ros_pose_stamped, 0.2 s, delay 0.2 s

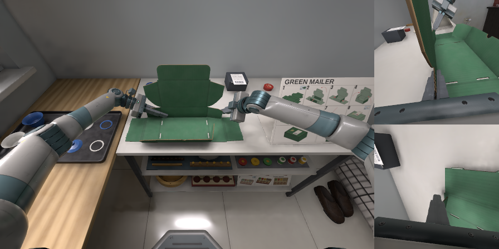R 728 -191 45, 59 28 -76, -81 21 -55, 0. L 726 116 23, 1 -88 -47, -100 -1 0, 2. Base. Head 0 49. Camera 132 -1 624, 66 0 -75, 0 -100 0
right_pose: {position: {x: 0.7280, y: -0.1915, z: 0.0448}, orientation: {x: -0.621, y: 0.702, z: -0.095, w: 0.336}}
right_gripper: {position: 0.0000}
left_pose: {position: {x: 0.7256, y: 0.1163, z: 0.0231}, orientation: {x: 0.608, y: -0.604, z: 0.366, w: 0.364}}
left_gripper: {position: 0.0024}
base: {forward: 0.0000, left: 0.0000, turn_left: 0.000}
head: {pan: -0.001, tilt: 0.851}

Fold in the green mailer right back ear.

right_pose: {position: {x: 0.6713, y: -0.1221, z: 0.0407}, orientation: {x: -0.601, y: 0.702, z: 0.070, w: 0.375}}
left_pose: {position: {x: 0.7227, y: 0.1116, z: 0.0132}, orientation: {x: 0.606, y: -0.606, z: 0.364, w: 0.365}}
left_gripper: {position: 0.0000}
base: {forward: -0.0001, left: 0.0003, turn_left: 0.003}
head: {pan: 0.002, tilt: 0.851}
